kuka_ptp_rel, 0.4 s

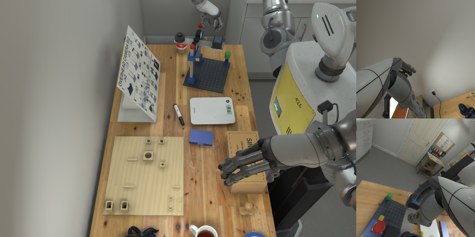R joints 46 120 -87 88 -56 94 3, 222 -658 299, 0 -1 -100, -84 54 0, 40, tips 14 23 134, 25 78 135, 7 79 135, -11 43 71. L joints 62 106 5 133 -87 87 -122, 384 287 659, 49 4 -87, -87 -1 -49, 104, tips 9 10 133, 25 -112 135, 6 -113 135, -11 -113 131. Torso joints 925. Base. Camera 571 541 1229, -9 -58 -81, -99 16 0

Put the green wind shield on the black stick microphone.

R: PTP_REL {A1 -0.29, A2 0.73, A3 1.00, A4 7.39, A5 -3.61, A6 -2.84, A7 0.46}
R: GRIP(40.1)
L: PTP_REL {A1 0.05, A2 0.07, A3 -0.14, A4 0.00, A5 0.00, A6 -0.11, A7 0.00}
